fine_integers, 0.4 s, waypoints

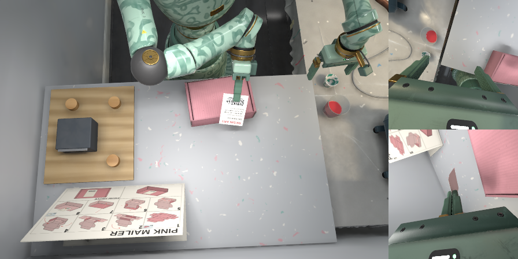R 479 -160 221, 56 -44 -70, -55 44 -71, 0. L 573 128 215, 12 -6 -99, -43 -90 0, 110. Base. Camera 686 -440 1086, -22 13 -97, 55 83 -1
47906,-16030,22134,-11356,23560,-9840,16,57254,12812,21531,30299,-6773,2011,11000,0,0,0

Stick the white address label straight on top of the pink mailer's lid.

49712,-12216,22140,-13393,21336,-9658,0,57246,12781,21499,30298,-6771,2009,11000,-6,3,-1
